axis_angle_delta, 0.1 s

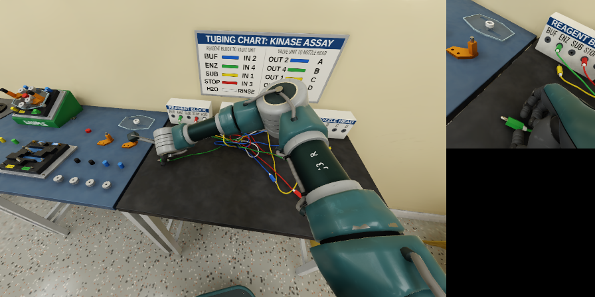R 603 128 12, -2 31 -95, 98 -17 -7, 9, tips 17 29 106, 18 64 108, 6 43 74, -10 41 65, -21 39 60. Base. Head -12 46. Camera 134 -17 530, 68 -14 -72, -20 -98 0

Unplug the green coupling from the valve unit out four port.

position: 0.0 0.1 -1.4; rotation: 0.57 -0.65 -0.50 0.2; gripper: 1.0; thumb: 0.0 0.0 0.0; index: 0.0 0.0 0.0; middle: 0.0 0.0 0.0; ring: 0.0 0.0 0.0; little: 0.0 0.0 -0.1
base: 0.0 0.0 0.0
